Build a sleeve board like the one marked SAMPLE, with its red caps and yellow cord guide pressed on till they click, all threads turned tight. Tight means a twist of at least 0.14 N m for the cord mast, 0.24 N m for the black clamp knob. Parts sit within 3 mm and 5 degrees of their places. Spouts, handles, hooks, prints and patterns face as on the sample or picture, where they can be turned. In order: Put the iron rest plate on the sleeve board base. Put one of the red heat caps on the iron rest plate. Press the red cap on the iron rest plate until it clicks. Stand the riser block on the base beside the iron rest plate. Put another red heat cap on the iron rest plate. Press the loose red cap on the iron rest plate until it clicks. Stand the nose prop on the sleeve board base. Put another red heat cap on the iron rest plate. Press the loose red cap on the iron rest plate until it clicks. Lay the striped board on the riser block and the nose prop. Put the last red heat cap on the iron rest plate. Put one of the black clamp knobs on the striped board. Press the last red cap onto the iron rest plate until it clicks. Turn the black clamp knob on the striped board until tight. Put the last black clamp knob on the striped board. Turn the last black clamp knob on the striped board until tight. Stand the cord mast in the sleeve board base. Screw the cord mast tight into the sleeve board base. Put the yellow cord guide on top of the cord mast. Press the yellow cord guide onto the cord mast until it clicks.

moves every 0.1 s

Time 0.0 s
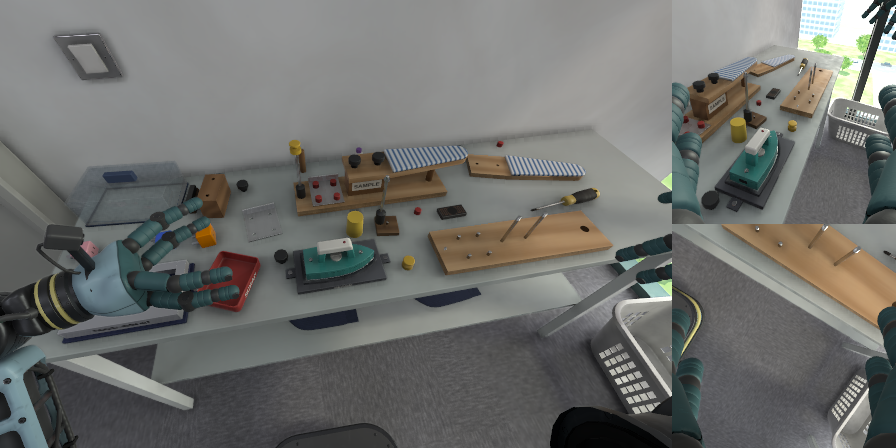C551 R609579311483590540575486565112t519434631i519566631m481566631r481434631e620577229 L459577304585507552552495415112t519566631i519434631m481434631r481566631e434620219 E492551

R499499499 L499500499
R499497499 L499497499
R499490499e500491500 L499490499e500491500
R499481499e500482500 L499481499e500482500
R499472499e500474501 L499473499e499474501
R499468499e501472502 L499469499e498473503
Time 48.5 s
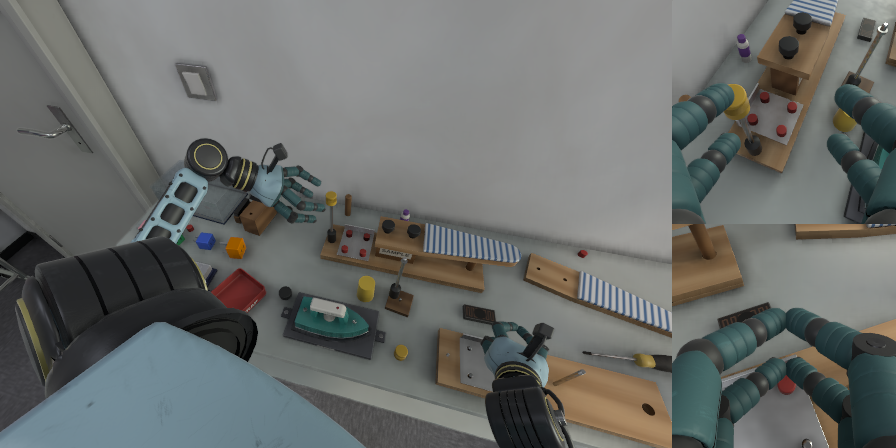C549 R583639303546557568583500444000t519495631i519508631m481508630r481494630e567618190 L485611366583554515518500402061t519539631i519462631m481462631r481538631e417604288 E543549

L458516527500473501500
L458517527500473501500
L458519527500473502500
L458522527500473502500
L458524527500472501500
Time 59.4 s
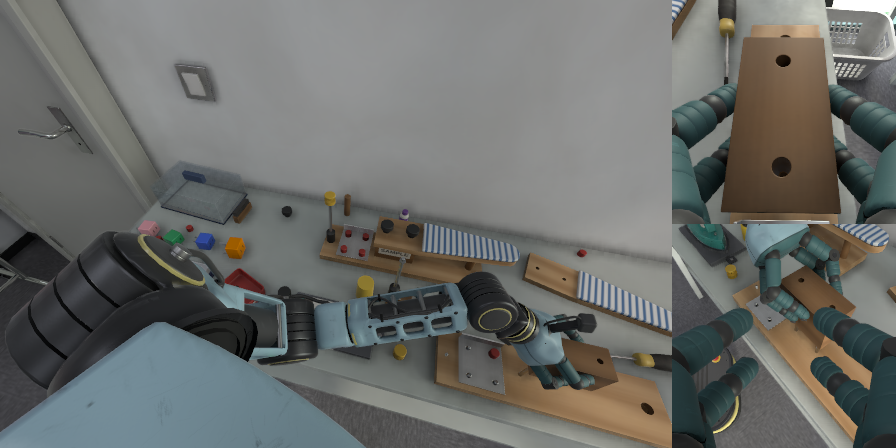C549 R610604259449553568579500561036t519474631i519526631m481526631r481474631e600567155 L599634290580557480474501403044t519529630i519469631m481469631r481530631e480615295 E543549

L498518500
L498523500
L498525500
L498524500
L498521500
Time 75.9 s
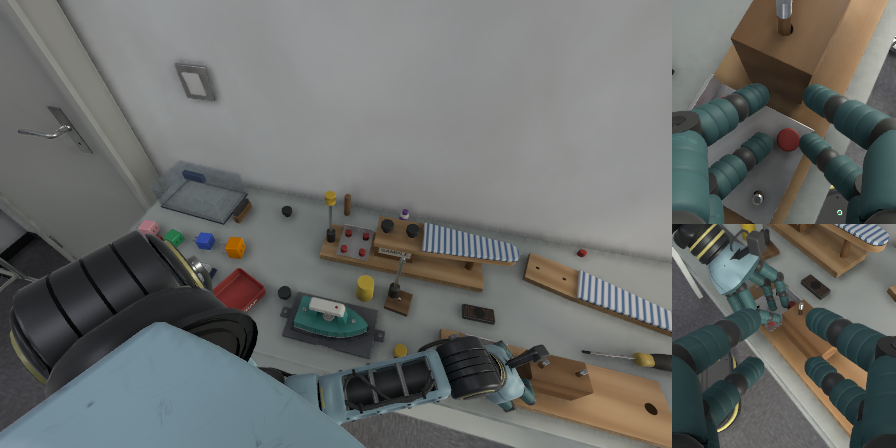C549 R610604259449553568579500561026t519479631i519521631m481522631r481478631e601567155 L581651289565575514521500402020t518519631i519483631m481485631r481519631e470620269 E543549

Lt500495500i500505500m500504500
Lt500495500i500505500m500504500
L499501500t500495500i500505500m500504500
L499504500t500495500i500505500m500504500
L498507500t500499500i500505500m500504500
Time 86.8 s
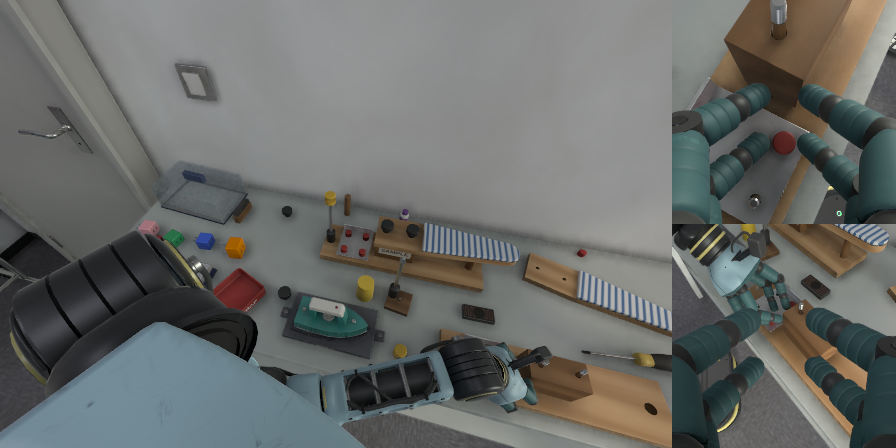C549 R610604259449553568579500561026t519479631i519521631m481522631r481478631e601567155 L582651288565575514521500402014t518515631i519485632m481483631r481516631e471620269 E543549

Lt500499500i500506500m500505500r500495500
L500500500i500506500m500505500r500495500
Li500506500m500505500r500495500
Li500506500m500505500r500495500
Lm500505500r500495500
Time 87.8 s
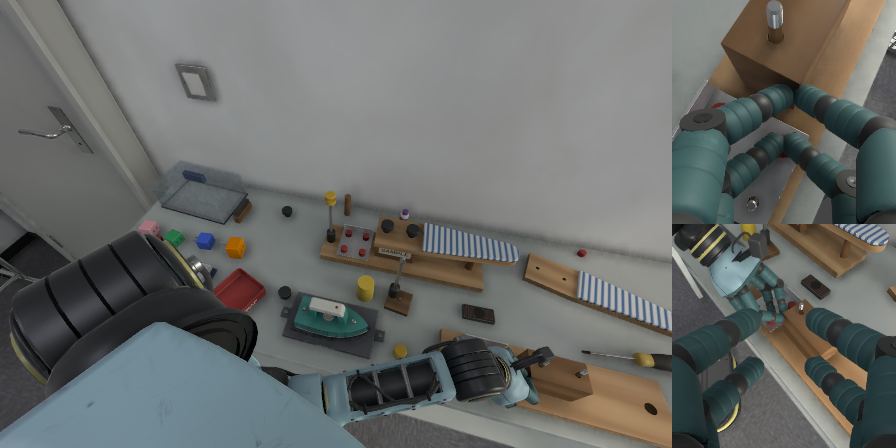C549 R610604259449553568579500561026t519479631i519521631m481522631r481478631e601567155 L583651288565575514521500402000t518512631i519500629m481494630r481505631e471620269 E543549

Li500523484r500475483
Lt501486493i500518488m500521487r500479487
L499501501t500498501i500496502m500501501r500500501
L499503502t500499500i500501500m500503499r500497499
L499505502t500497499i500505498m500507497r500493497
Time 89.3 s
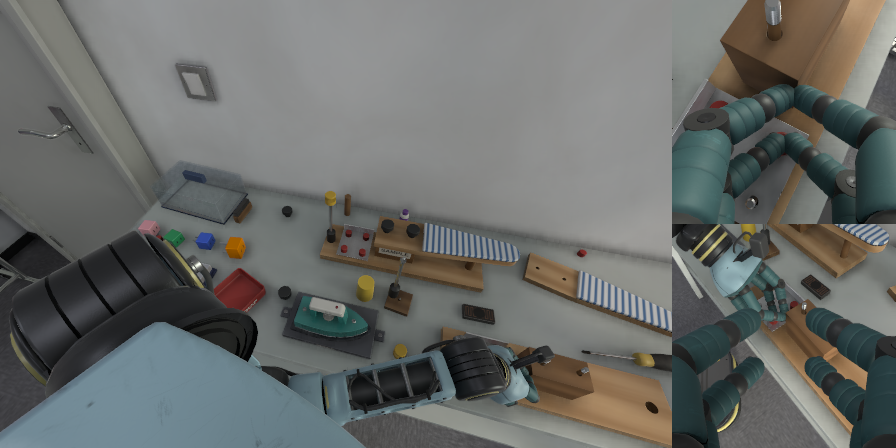C549 R610604259449553568579500561026t519479631i519521631m481522631r481478631e601567155 L583651289566574515521500402000t518512630i519499630m481495631r481506631e472620270 E543549

L497520501t500495499m500508497
L497523500i500506497
L497523500t500494498i500507496m500508497r500490495
Li500508496m500508497r500488494
Lt500496499i500505498m500505499r500491496
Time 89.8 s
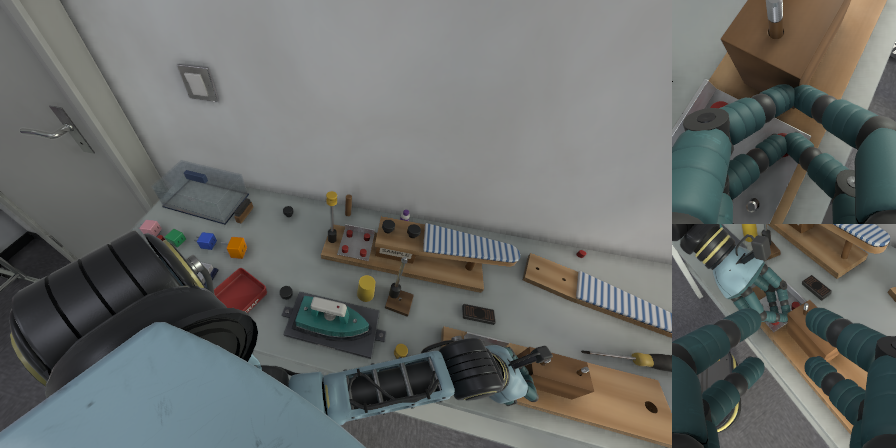C549 R611605259449553568579499561026t519479631i519521631m481522631r481478631e602567156 L585652289567572515521501402000t518511631i519500630m481495629r481507632e473620270 E543549

L501501502500500500500t500498499i500502499m500503500r500494497
hold
Lm500503500
Lm500502500
Lr500494497
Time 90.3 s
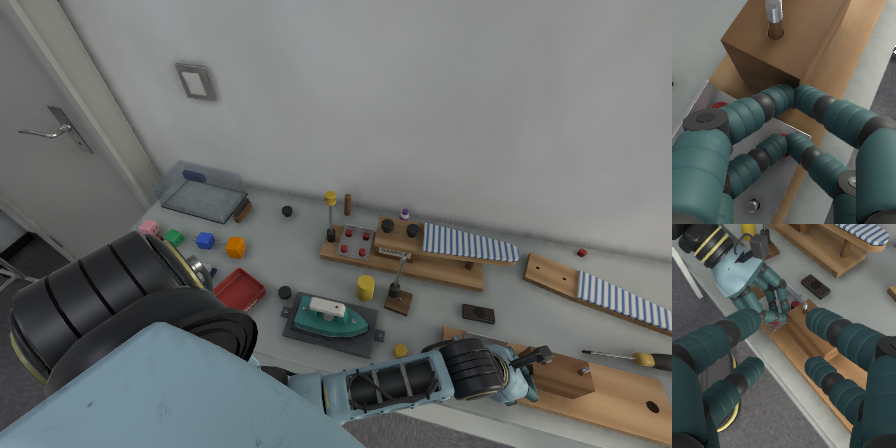C549 R610604259449553568579500561026t519479631i519521631m481522631r481478631e601567155 L584652289567573515520501402000t518512630i519499630m481495629r481507631e471620270 E543549

Lt501496498i500506497m500505498r500491496
L499500501t501498500i500502499m500502500r500495498
L499497500
L498493503i500502499m500501500
L495488508t500495498i500506497m500505498r500492496
L490482518t500496498i500504498m500504498r500494497
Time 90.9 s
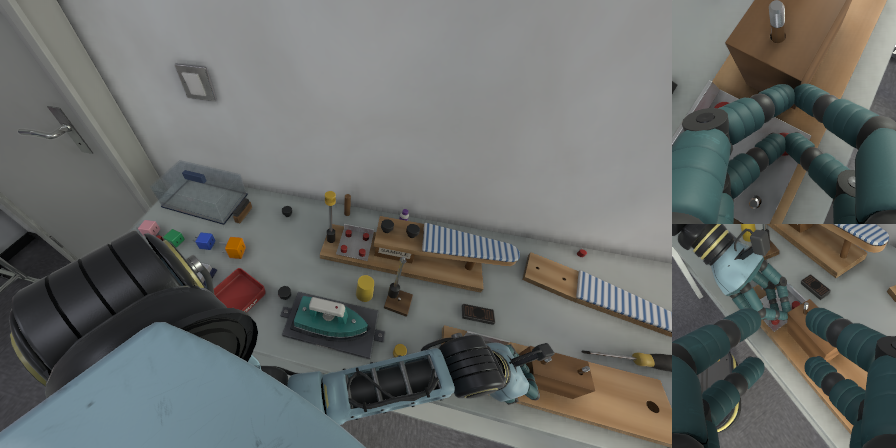C549 R610604259449553568579500561026t519479631i519521631m481522631r481478631e601567155 L583650290567573515520501402000t519512631i519499630m481494630r481507631e471620270 E543549

L484475530t500502499i500494500m500495500r500503499
L478470541t500508500i500481501m500484501r500514500
R498500501 L473468548t500511500i500478501m500481501r500518500e489500526
L470469552t500509501i500482501e488500530
L468471555m500492500r500508500e487498531
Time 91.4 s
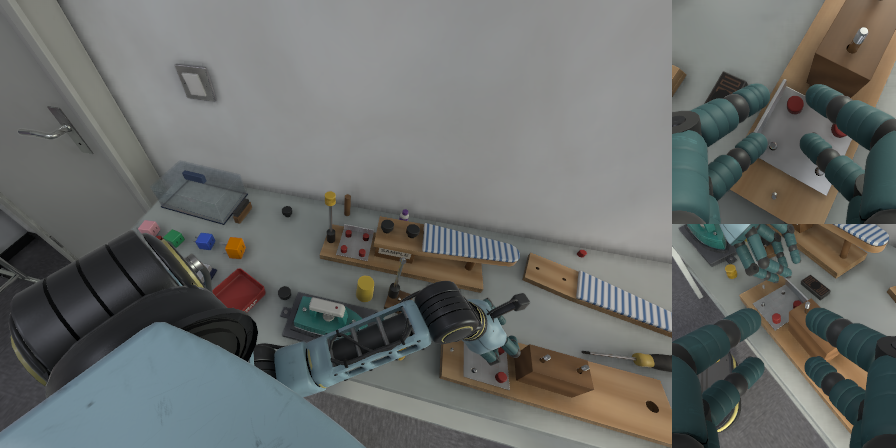C549 R610605259449553568579500561026t519479631i519521631m481522631r481478631e601567155 L576639304567572515520501402021t518521631i519483631m481481631r481519631e467621278 E543549

L467474556e487498531
L466476557
L465478557
L464480557m500501500
L463481557500499500500r500499500
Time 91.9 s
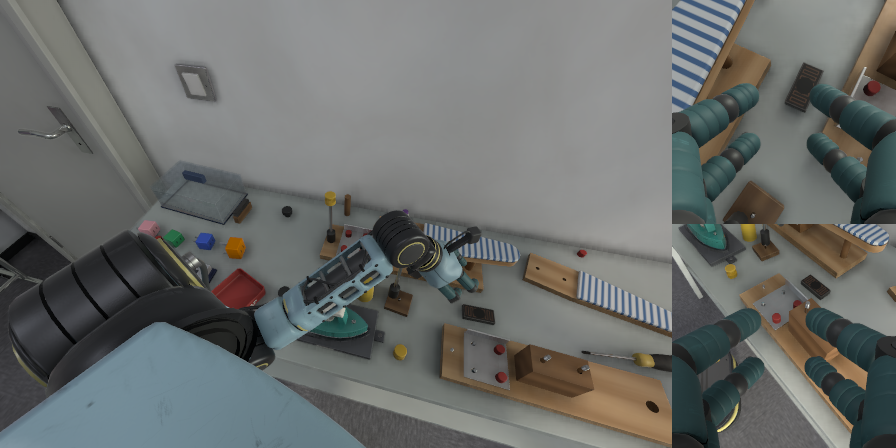C549 R610605259449553568579500561026t519479631i519521631m481522631r481478631e601567155 L560628331567572514520501402030t518523631i519477631m481476631r481524631e460619291 E543549

L463483557500498500500
L463484558500497499500
L463486558501497498500
L462487558501497498500
L462490557501496498500
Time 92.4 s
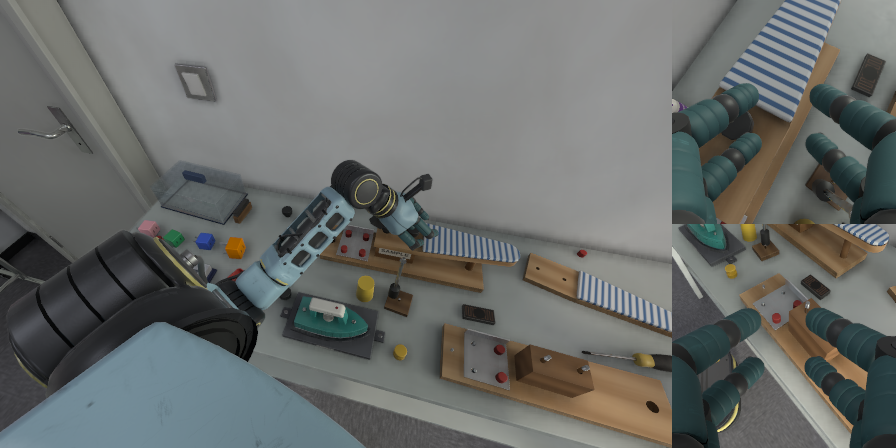C549 R610605258449553568579500561026t519479631i519521631m481522631r481478631e601567155 L546621354568571516523500403031t518523631i519477631m481477631r481523631e455615302 E543549

L461491557501495498500
L461493556501495498500
L460495556501494497500
L459497556501494497500
L458501555501493497500
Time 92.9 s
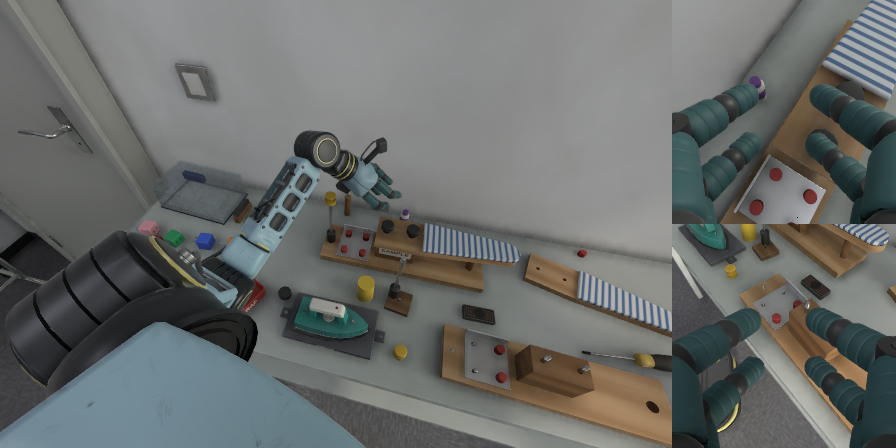C549 R610605258449553568579500561026t519479631i519521631m481522631r481478631e601567155 L527618381570568522530500405031t518523631i519477631m481477631r481523631e450610310 E543549

L458504554502493497500
L457513550502492496500
L456523544502492496500
L459537534502492496500
L464550522502492497500
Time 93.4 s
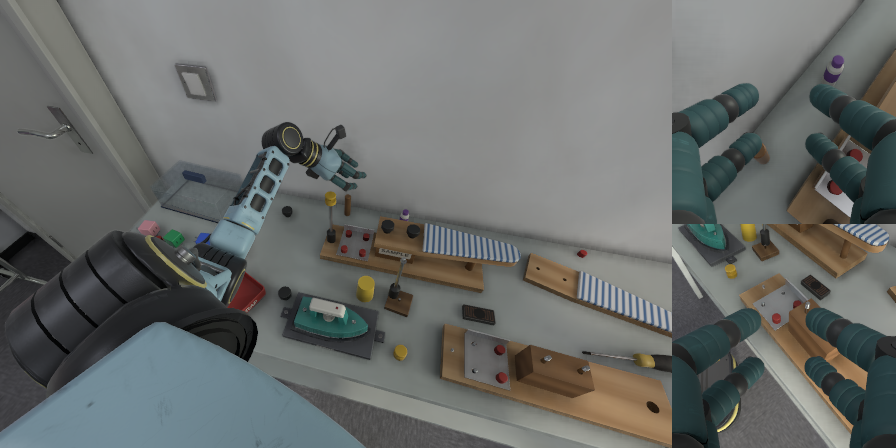C549 R610605258449553568580500561026t519479631i519521631m481522631r481478631e601567155 L509625402571563530540499408031t518523631i519477631m481477631r481523631e447607314 E543549

L474556511502493497500
L484555503501494498500
L492546498501496499500
L497532496501497500500
L499519496
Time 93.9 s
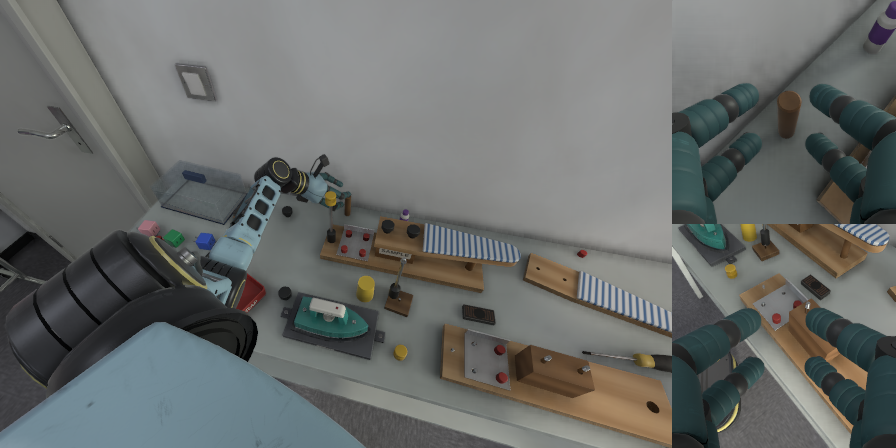C549 R610605258449553568579500561026t519479631i519521631m481522631r481478631e601567155 L502645405571560536546499411031t518523631i519477631m481477631r481523631e448610310 E543549

hold
hold
L500500499
hold
hold
L503502500
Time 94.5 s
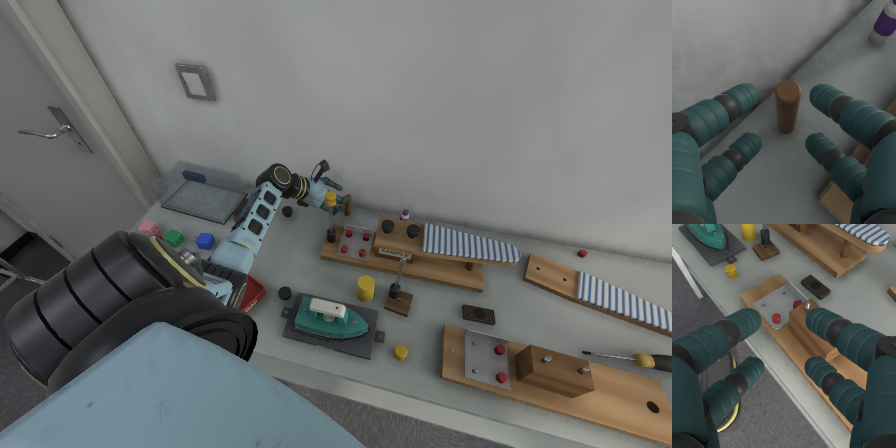C549 R610605258449553568579500561026t519479631i519521631m481522631r481478631e601567155 L502648405570560538547500412031t518523631i519477631m481477631r481523631e449611309 E543549

L506505501
L508511502
L507515502
L504514502
L501511500t500494500i500505500m500504500r500495500
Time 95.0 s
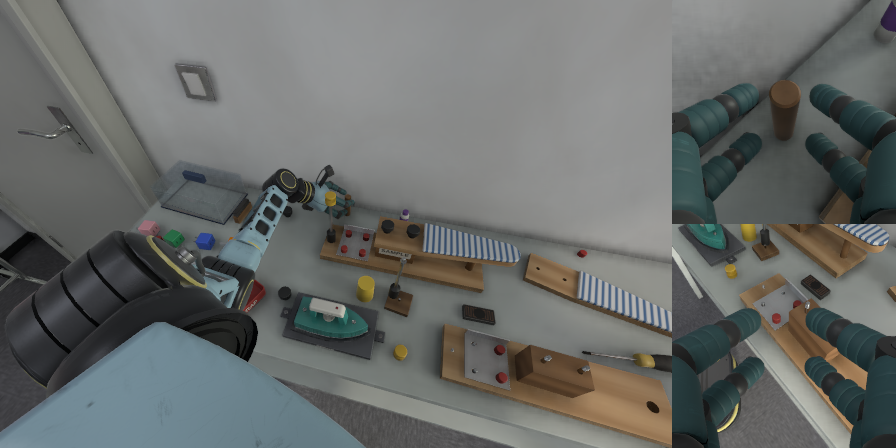C549 R610605258449553568579500561026t519479631i519521631m481522631r481478631e601567155 L505653406570560537547500412030t518523631i519477631m481477631r481523631e451610310 E543549

L500506500
L499504499t500494500i500505500m500504500r500495500
Lt500494500i500505500m500504500r500495500
Lt500494500i500505500m500504500r500495500
Lt500494500i500505500m500504500r500495500
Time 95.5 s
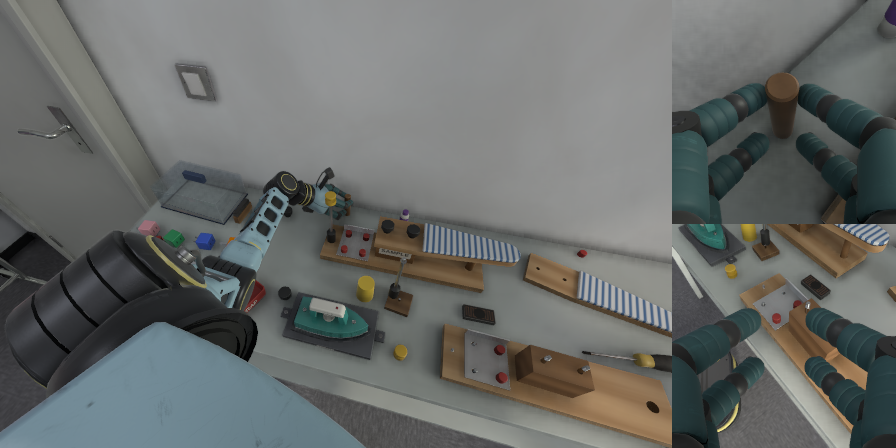C549 R610605258449553568579500561026t519479631i519521631m481522631r481478631e601567155 L505655406570560538547500412016t518515632i519482632m481483631r481516631e452610311 E543549

Lt500500499i500500499m500504500r500495500
Lm500504500r500495500
Li500501499m500504500r500495500
Lm500504500r500495500
Li500501500m500504500r500495500
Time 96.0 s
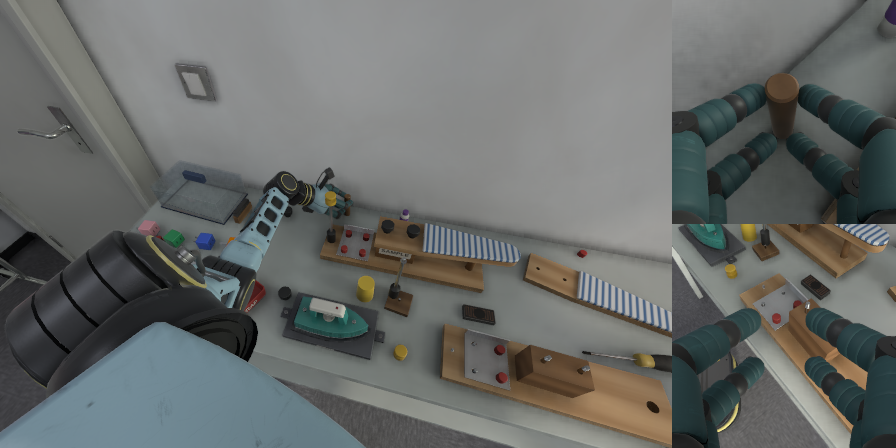C549 R610605258449553568579500561026t519479631i519521631m481522631r481478631e601567155 L505655406570560538547500412017t518516631i519482631m481487631r481510631e452610311 E543549

Lm500504500r500495500
Lm500502500r500496500
L500496499t500496499i500508498m500506498r500494497
L500493500t500491496i500515494m500512494r500488493
L499485500500501500500t500487495i500520492m500517491r500484490
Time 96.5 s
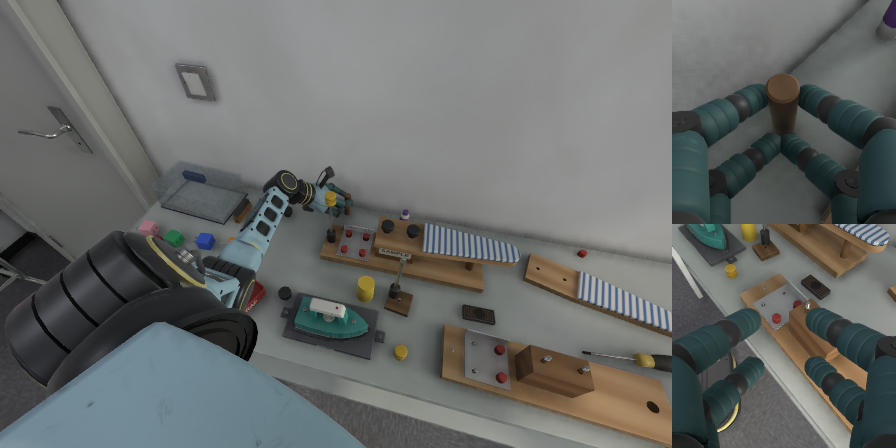C549 R610605258449553568579500561026t519479631i519521631m481522631r481478631e601567155 L505653406570560538547500412014t518514630i519484631m481492630r481504630e452610310 E543549

L499478500500502500500
L499465499500504500500m500516492
L500454498500506499500r500485492
L501444496500508499500
L502438493500509499500i500519492
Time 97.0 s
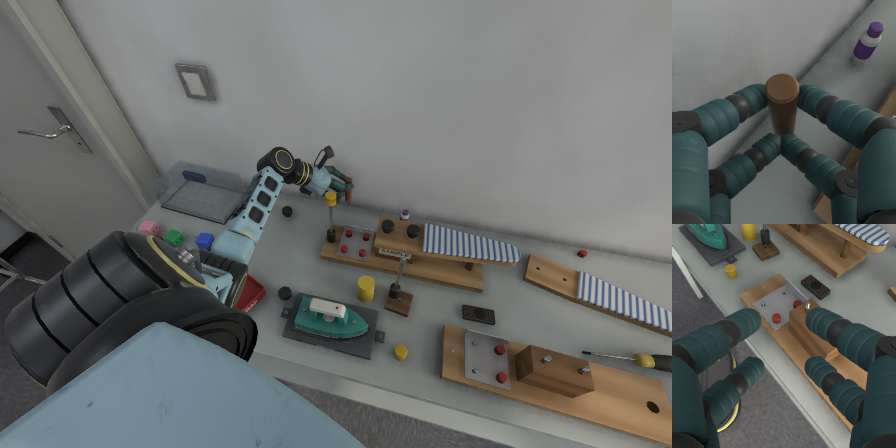C549 R610605258449553568579500561026t519479631i519521631m481522631r481478631e601567155 L505636405573560532540500409013t518514630i519484631m481492630r481503629e449608312 E543549

L505435489500510500500
L507434485499511500500
L510436479499511500500
L512439474499512499500
L515444467500512499500
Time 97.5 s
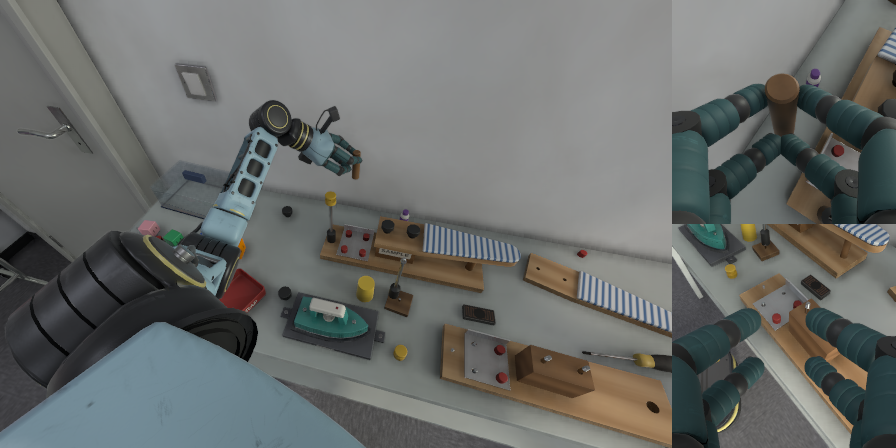C549 R610605258449553568579500561026t519479631i519521631m481522631r481478631e601567155 L508611398576561522528499404013t518514630i519484631m481493630r481503630e445604318 E543549

L518450460500512499500
L522458453500512500500
L525465448500512500500
L527473445499512499500
L527478442499511499500
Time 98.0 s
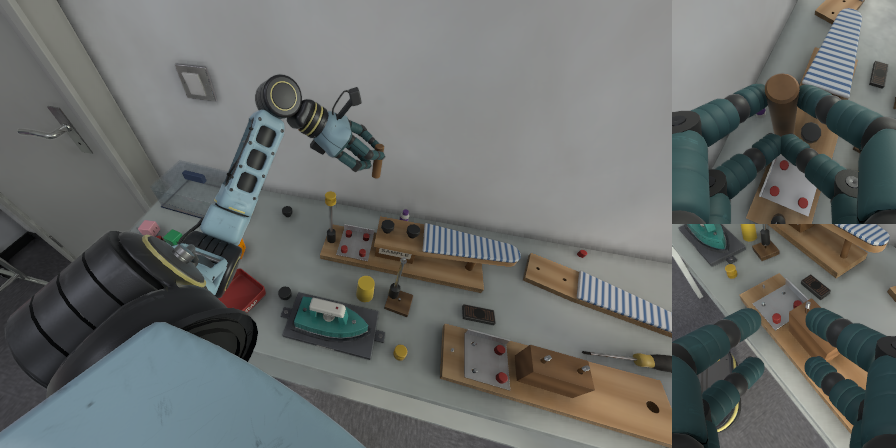C549 R610605258449553568579500561026t519479631i519521631m481522631r481478631e601567155 L519592376579561508510500400013t518514630i519484631m481493630r481503630e446603318 E543549

L528484440499511499500
L528487439500510499500
L529491439499510499500
L529492439499509499500
L529494439499509499500
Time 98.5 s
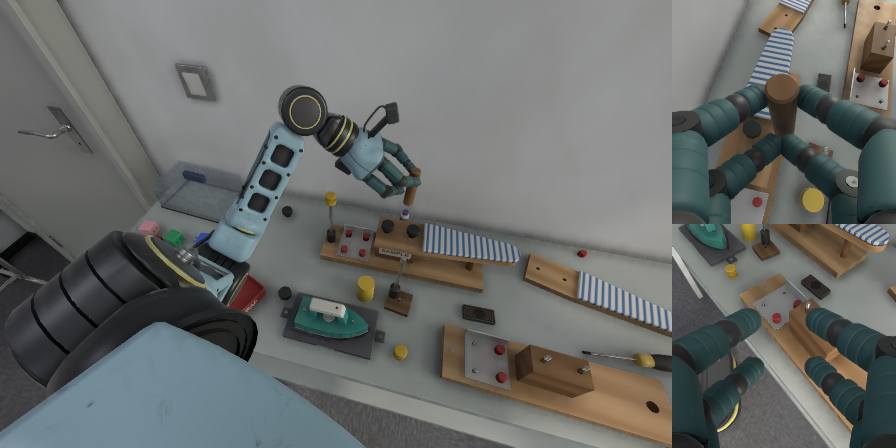C549 R610605258449553568579500561026t519479631i519521631m481522631r481478631e601567155 L532587350579561497496500400013t518514630i519484631m481493630r481503630e449607314 E543549

L528496439499508499500
L528497438499508499500
L529498438499508500500
L529498438500507500500e520507492
L529499439500507499500
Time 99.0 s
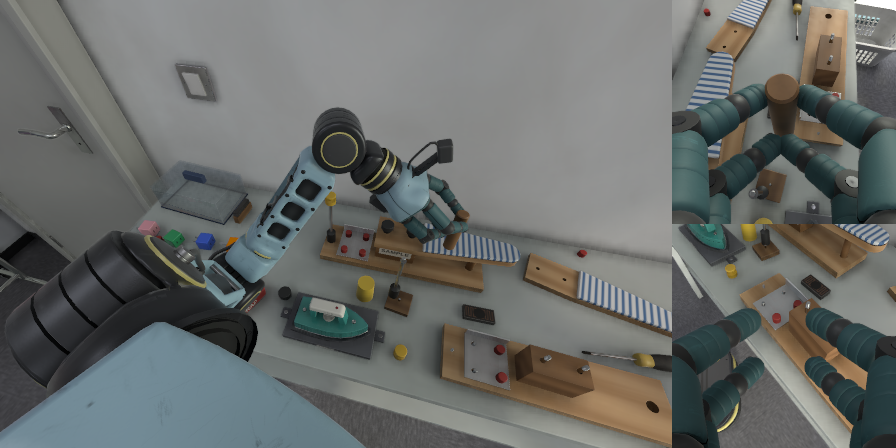C549 R610605259449553568579500561026t519479631i519521631m481522631r481478631e601567155 L544587326578561489487500401013t518514630i519484631m481493630r481503630e454610311 E543549

L528499438499507499500
L528499438499506499500
L528499438499506499500
L529499439500505499500
L529500438500505499500
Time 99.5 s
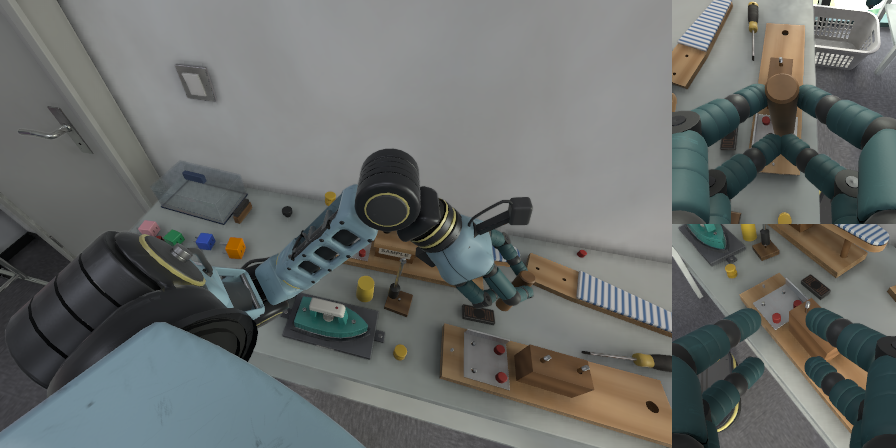C549 R610605259449553568579500561026t519479631i519521631m481522631r481478631e601567155 L558587297578561482478500402013t518514630i519484631m481493630r481503630e465612308 E543549

L528501438500504500500
L528502438499504500500
L528503438
L528505438
L527507438
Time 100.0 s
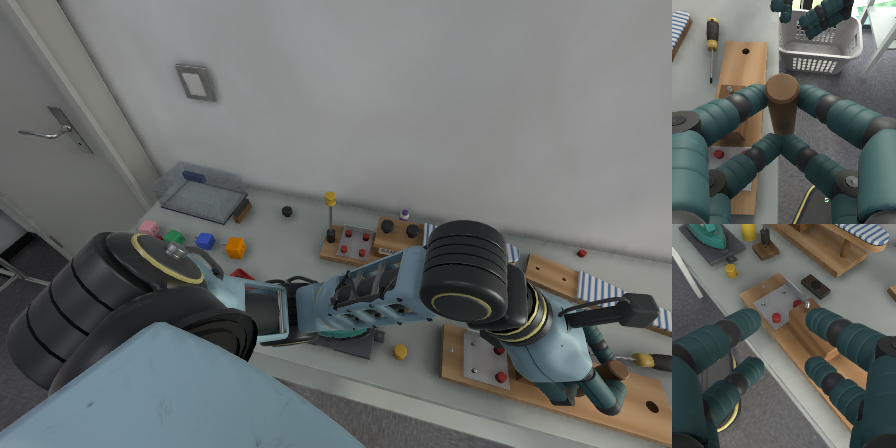C549 R610605259449553568579500561026t519479631i519521631m481522631r481478631e601567155 L571589271576561480475499403013t518514630i519484631m481493630r481503630e480613301 E543549

L527510439
L527514440
L526520441
L525526443e516498480
L522534447e512497489
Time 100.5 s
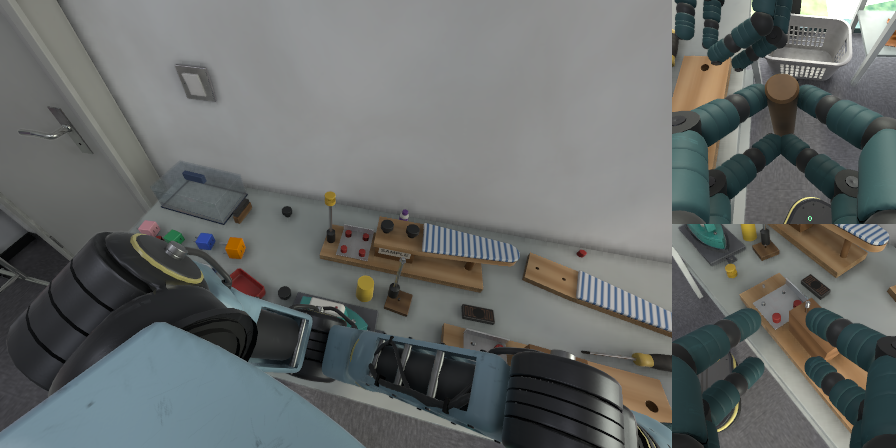C549 R610605259449553568579500561026t519479631i519521631m481522631r481478631e601567155 L582595248576561479475499403013t518514630i519484631m481493630r481503630e490612289 E543549

L520541453e510495497
L516550461e505497500
L513556468e499501497
L509561476e492506494
L506562482e491506495
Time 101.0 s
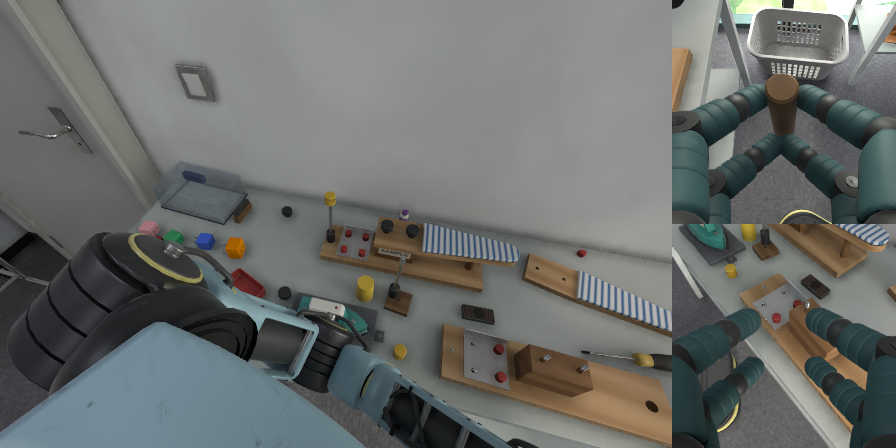C549 R610605259449553568579500561026t519479631i519521631m481522631r481478631e600567155 L590620231577561480475499403013t518514630i519484631m481493630r481503630e492612288 E543549

L503557489e492505498
L501549494e493504499
L499535498e494503499
L499522499
L499510500
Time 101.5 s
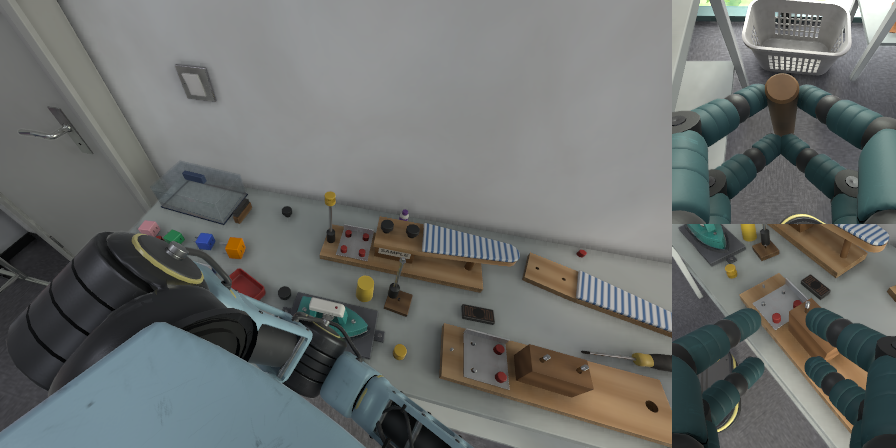C549 R610605259449553568579500561026t519479631i519521631m481522631r481478631e601567155 L591637229577561479474499403013t518514630i519484631m481493630r481503630e488614287 E543549

L499504499
hold
L498500500
hold
hold
L499499500e506496507
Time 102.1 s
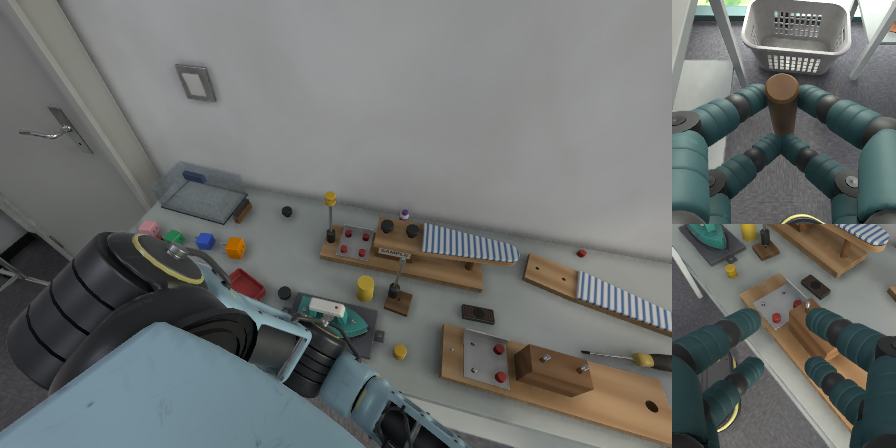C549 R610605259449553568579500561026t519479631i519521631m481522631r481478631e601567155 L591637229577561479474499403013t518514630i519484631m481493630r481503630e488614287 E543549

Le512491514
Le514489516
hold
hold
hold
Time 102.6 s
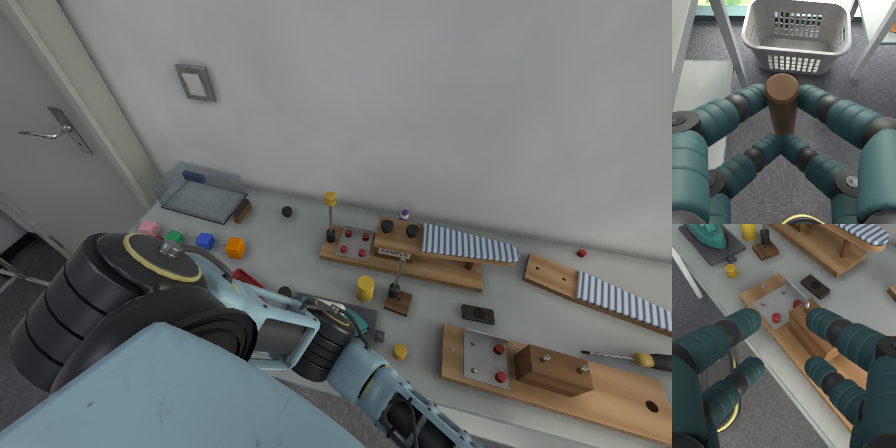C549 R610605259449553568579500561026t519479631i519521631m481522631r481478631e600567155 L591637229577561479474499403013t518514630i519484631m481493630r481503630e492611291 E543549

hold
B500498503
B501492510
B503484520
B505475531
B506467541
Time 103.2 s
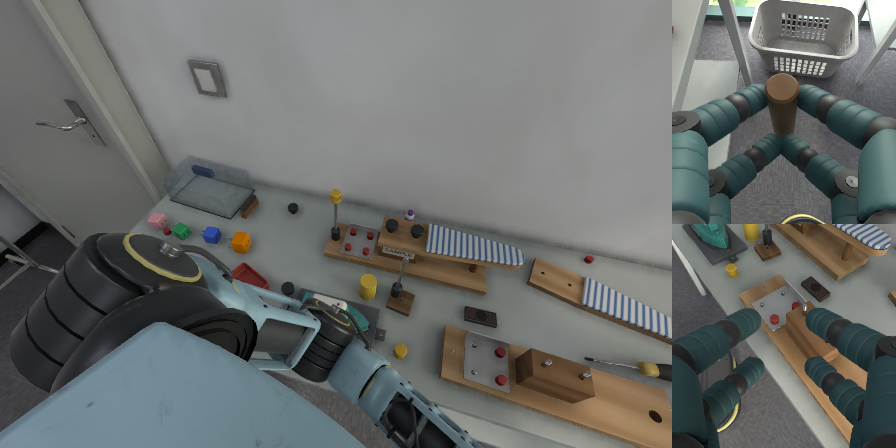C549 R611605258449553568579499561026t519479631i519521631m481522631r481478631e604567156 L592637229577560479474499403013t518514630i519484631m481493630r481503630e494611290 E543549

B508460550
B510454557
B511449563
B512446568
B512443572
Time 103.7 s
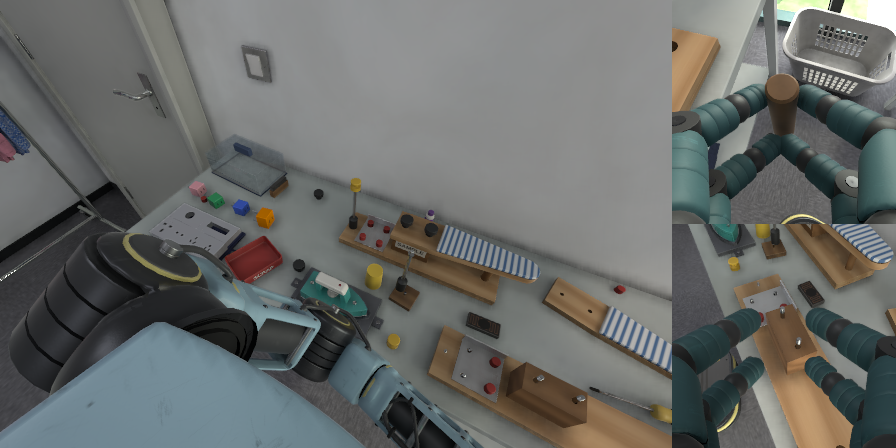C549 R610605259449553568579500561026t519479631i519521631m481522631r481478631e601567156 L591637229577561479474499403013t518514630i519484631m481493630r481503630e492611291 E543549

B513441575
B513440576
B514441574
B513443572
B512446568
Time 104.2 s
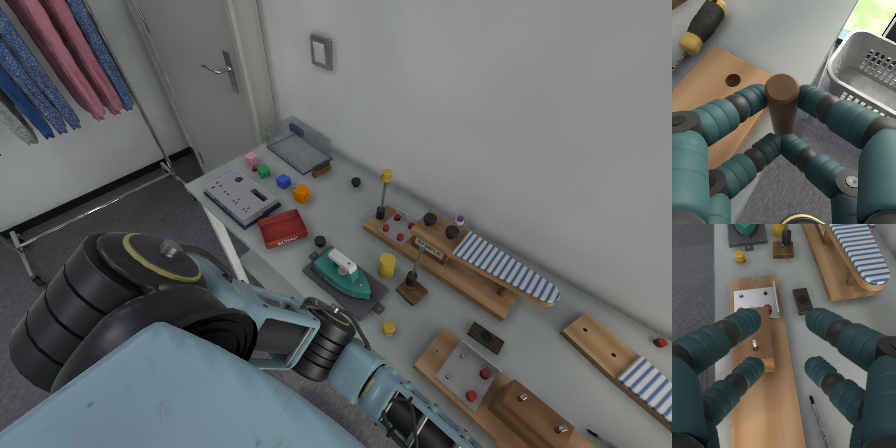C549 R610605259449553568579500561026t519479631i519521631m481522631r481478631e600568156 L591637229577561479474499403013t518514630i519484631m481493630r481503630e492611292 E543549

B511451563
B509456555
B507462547
B506469539
B505477530
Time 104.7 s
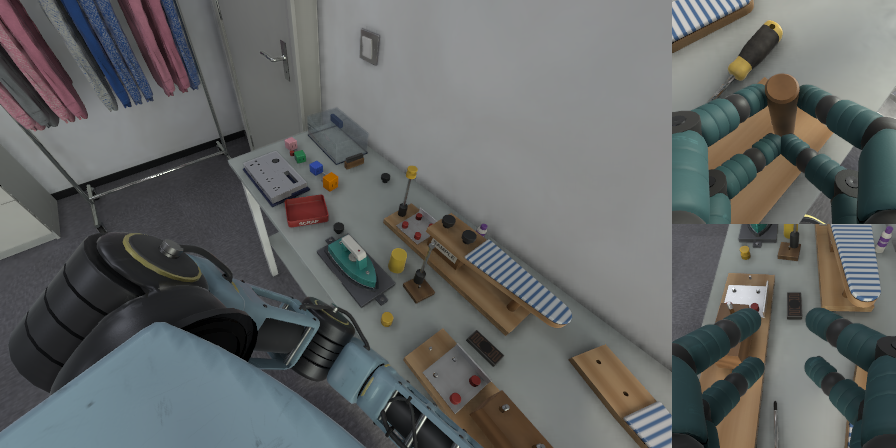C549 R610605259449553568579500561026t519479631i519521631m481522631r481478631e600567156 L590637229577561479474499403013t518514630i519484631m481493630r481503630e491611292 E543549

B503485519
B501493508
hold
hold
hold
